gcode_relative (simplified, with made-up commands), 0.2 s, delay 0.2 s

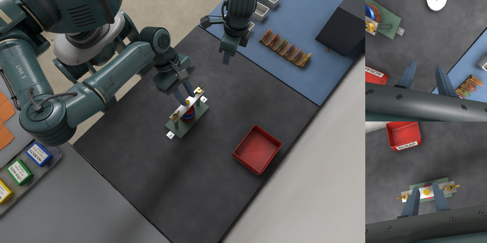R 457 -14 169, 49 -1 -87, -1 -100 0, 27. L 462 190 166, 1 0 -100, -29 96 -1, 40. Base. Camera 677 -271 864, -24 26 -94, 76 65 -2

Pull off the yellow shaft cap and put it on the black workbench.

T1 G91 G1 X-2.4 Y2.3 Z-0.1
